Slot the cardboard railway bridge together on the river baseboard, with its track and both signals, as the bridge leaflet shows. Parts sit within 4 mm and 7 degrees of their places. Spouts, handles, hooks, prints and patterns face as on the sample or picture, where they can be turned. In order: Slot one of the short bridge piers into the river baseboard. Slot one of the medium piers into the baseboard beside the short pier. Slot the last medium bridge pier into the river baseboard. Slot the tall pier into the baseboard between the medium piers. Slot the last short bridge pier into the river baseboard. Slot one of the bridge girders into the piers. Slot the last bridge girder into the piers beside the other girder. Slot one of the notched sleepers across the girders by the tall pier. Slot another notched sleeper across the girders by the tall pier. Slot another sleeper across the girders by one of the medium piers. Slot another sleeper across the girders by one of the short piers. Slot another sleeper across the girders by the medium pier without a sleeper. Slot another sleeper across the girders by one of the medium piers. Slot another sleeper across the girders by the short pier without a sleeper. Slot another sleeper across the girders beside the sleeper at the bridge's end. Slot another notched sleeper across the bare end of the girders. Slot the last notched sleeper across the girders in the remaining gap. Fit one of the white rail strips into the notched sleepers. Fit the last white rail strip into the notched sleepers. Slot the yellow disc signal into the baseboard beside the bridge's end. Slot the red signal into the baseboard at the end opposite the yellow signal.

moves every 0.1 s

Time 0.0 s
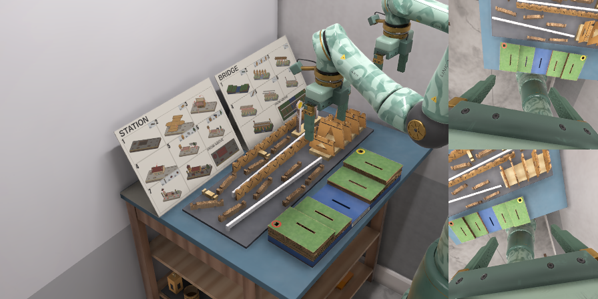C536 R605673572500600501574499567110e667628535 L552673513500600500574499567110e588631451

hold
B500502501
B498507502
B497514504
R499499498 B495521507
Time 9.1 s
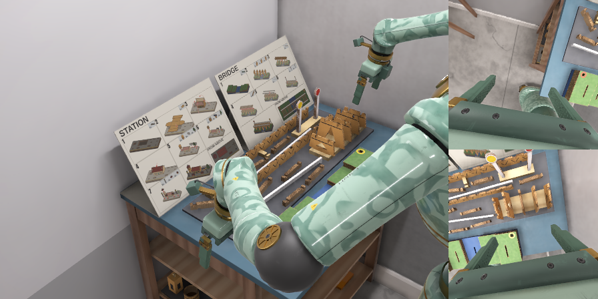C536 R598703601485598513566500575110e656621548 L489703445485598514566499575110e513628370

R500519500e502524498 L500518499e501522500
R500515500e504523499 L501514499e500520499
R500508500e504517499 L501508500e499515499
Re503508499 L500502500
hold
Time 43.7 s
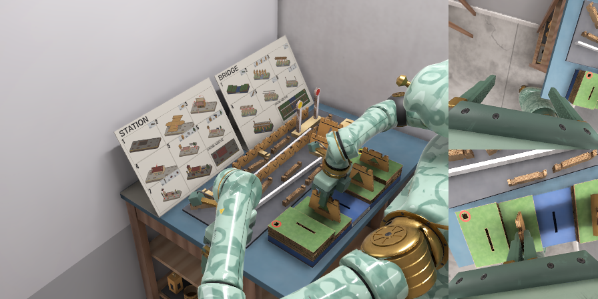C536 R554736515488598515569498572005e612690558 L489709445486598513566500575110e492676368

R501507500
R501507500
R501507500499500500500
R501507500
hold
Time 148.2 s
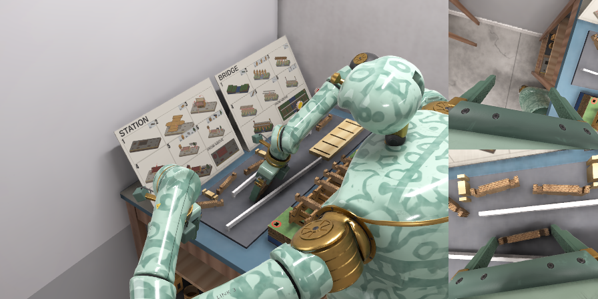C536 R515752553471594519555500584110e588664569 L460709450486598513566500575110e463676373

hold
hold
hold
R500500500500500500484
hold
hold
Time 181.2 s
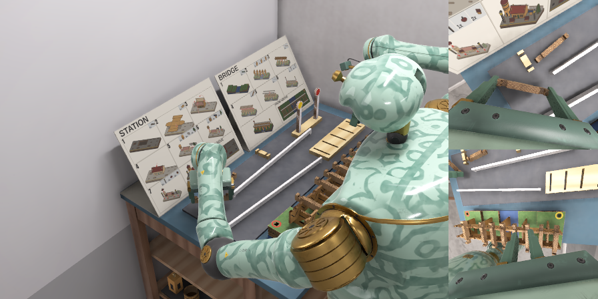C536 R582702560475596490548521585005e665662554 L480744534498594535600500506098e487710445

R514507497505483505500e517509486 L536469478499514500500
R513507498506483505500e516509486 L539470476499516500500
R512507497506483505500e515508485 L540471475499518499500
R511508497505483504500e513509486 L541474474499518499500
R510509498505482504500 L542475474499518500500
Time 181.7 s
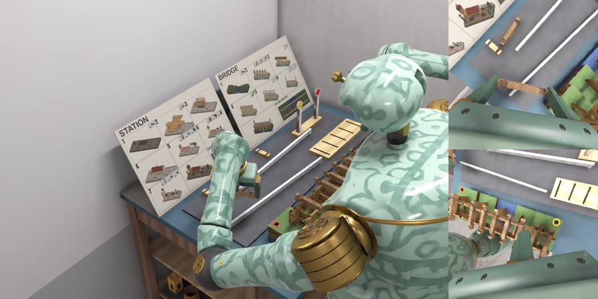C536 R589707559470595491517514598000e673667546 L500729520508594534597501476098e483711439

R510509499505482505500 L543477475499519500500
R510510498505482505500 L543478474499519499500
R509511498506483504500 L544479473499519499500
R508512498506483504500 L545481472499518499500e491486503
R507513498505484504500 L545484471499517499500e495488506
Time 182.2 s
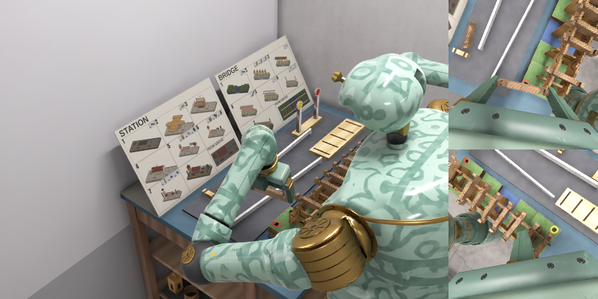C536 R593713558466593491484504599000e678672538 L522718505518594529584501446098e477704438

R506513498504487504500 L545488472499516499500e497491507
R503512499503491503500 L540498475499513500500e502498506
R501509499502494502500 L533509479499510500500
R501506500 L520515488499506499500
L508514495500503499500
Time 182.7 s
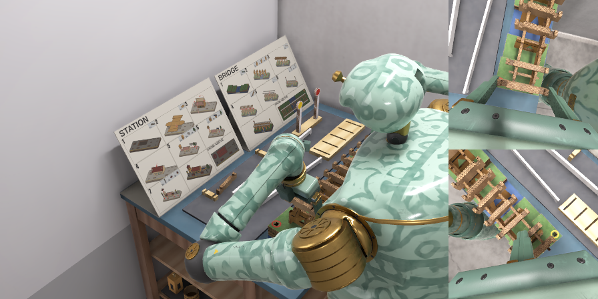C536 R594718557463592490472499596000e680675534 L538720494523594525573500432098e478705439

L501509499
hold
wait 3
L500500499
R500502499 L500501499
R500504499 L501503500
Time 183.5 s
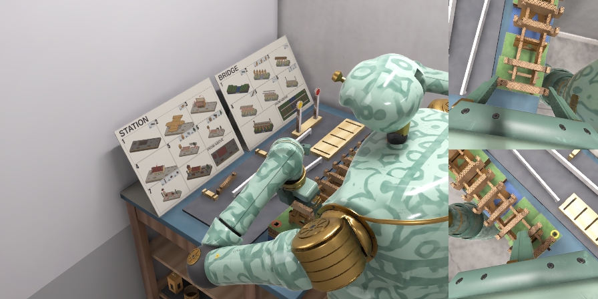C536 R594718557463593490472499596000e680675534 L538722494524594525573500431098e479708438

R500505500 L501504500
R500505500 L501504500499500500500
R500505500e498505500 L501504500
R500504499e500504499 L501504500
R500502500 L500505499
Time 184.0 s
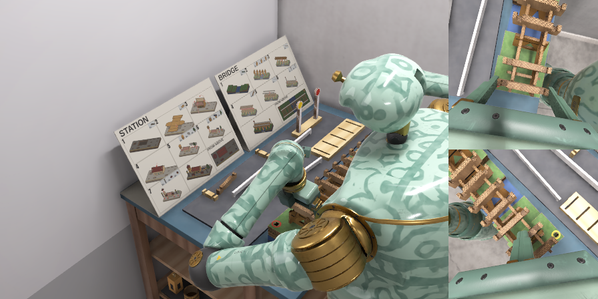C536 R594721557463593490472499596000e680676534 L538724494524594524573499431098e481709437

R500502499 L500505499
L501504500
L501502501
L499501501e504504499
L498501501
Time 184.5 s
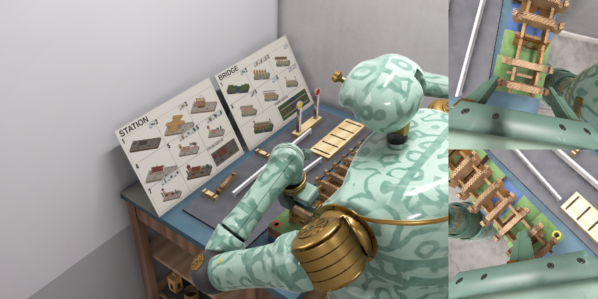C536 R594722557463593490472499596000e680676534 L538726494524594524573499431098e482711436

L498501498
L499501497
L502502497
L503502498
L502503499
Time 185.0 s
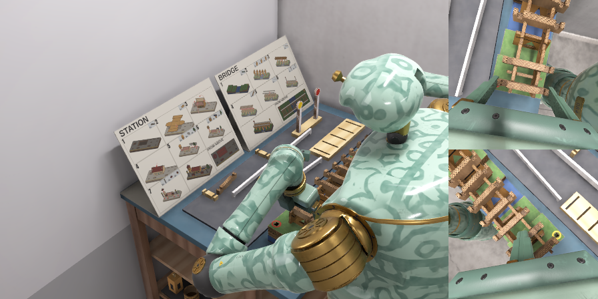C536 R594721557463593490472499596000e680676534 L538726494523594525573500432098e482712436

L501505500
hold
hold
L500503500
R500500500 L500501499500500500512
R500497500
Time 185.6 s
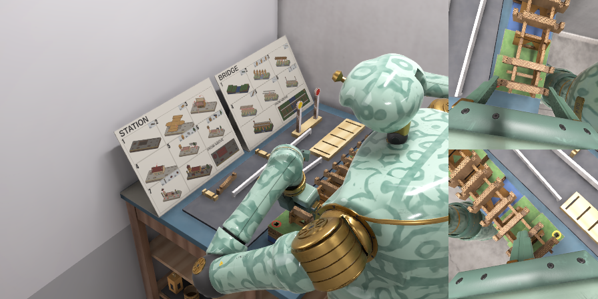C536 R594721557463592490472499596000e680676534 L538726494524594525573500432101e482712435

R500495499 L500500499
R500496499
hold
R500499500
hold
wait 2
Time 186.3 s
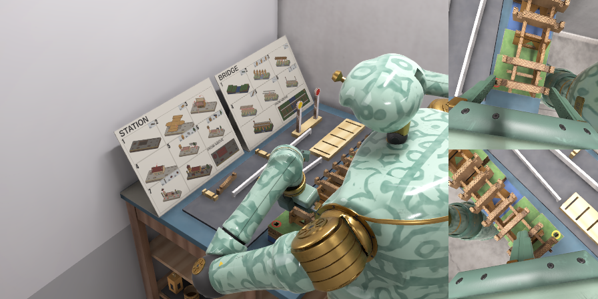C536 R594720557463593490472499596000e680675534 L538726494524594525573500432110e482712435

R496496500500502500500 L500494500
R490493499499505499500 L500486500
R481494499498508498500 L500476500
R474497500497512498500 L498468498501501500460e486473512
R469499500497515497500 L487464494502501499460e482474502
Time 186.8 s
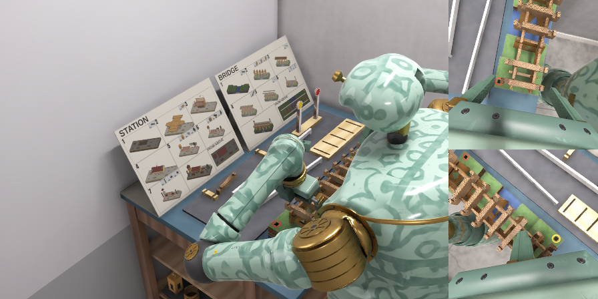C536 R587718557464593492483502599000e676671542 L537717494524594525573500431110e477704440

R467501500496517497500 L477465489502501498460e478476488
R467502500496518497500 L468469484502502497460e478481476
R468502500496518497500 L464475483502503497460e481488468
R471503499496517497500 L465482483502502498461e485494467
R472504500496518498526 L468488485502501498500
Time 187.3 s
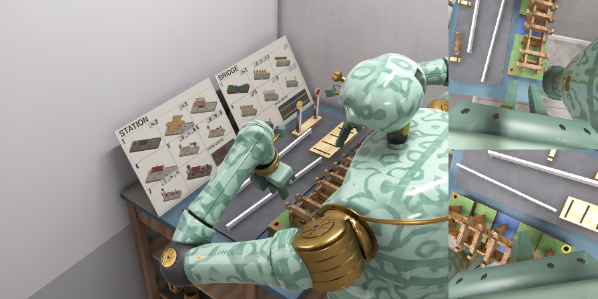C536 R570719558468595495515510598000e659663558 L521702487529592528570500429023e467695428

R473504500496518498500 L477496489501501499500
R474504500497518497500 L486501493
R475504500497518497500 L493502497
R475504500496518497500 L498501498500500500500
R475504500496518497500
